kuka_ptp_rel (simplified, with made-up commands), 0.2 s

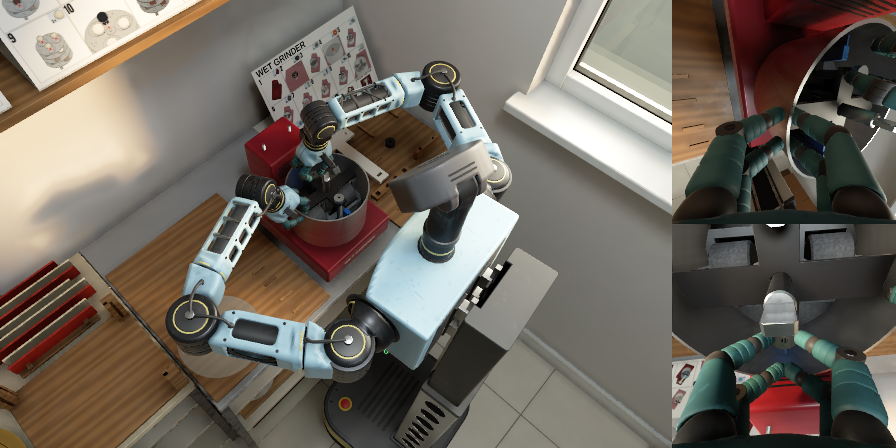R joints 96 41 -89 109 85 -91 -9, 477 -129 222, 18 -4 -98, 21 98 0, 18, tips 19 -16 130, 19 17 131, -19 6 126, -19 -5 126. L joints 92 36 -90 109 -78 65 -25, 422 -12 212, -4 -46 -88, -8 -88 47, 0, tips 19 8 131, 19 -6 130, -19 -7 130, -19 7 130. Torso joints 750. Base. Camera -90 482 1311, 32 -41 -85, -78 -63 1

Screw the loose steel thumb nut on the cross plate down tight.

R: PTP_REL {A1 1.12, A2 -1.80, A3 -1.42, A4 -1.50, A5 1.05, A6 -2.89, A7 19.11}
R: GRIP(3.2)
R: SET_thumb({thumb_x 0.0, thumb_y -9.4, thumb_z 4.6})
R: SET_index({index_x 0.0, index_y 14.8, index_z 9.9})
R: SET_middle({middle_x 0.0, middle_y 7.4, middle_z 4.6})
R: SET_ring({ring_x 0.0, ring_y -7.4, ring_z 4.6})
